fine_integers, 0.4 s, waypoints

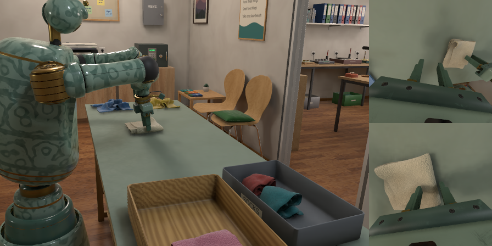R 462 153 37, 14 14 -98, 11 -99 -12, 43. L 466 418 129, 0 -34 -94, 0 -94 34, 34. Base. Camera 148 -1268 469, 32 91 -28, 95 -32 2
46166,15344,3742,-29987,-1488,-2289,4334,46599,41760,12939,27960,-76,-31,3393,0,0,0

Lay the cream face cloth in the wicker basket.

46166,15344,2142,-30000,-1516,-2346,4334,46635,41816,13025,27959,-76,-26,3393,-3,-20,0
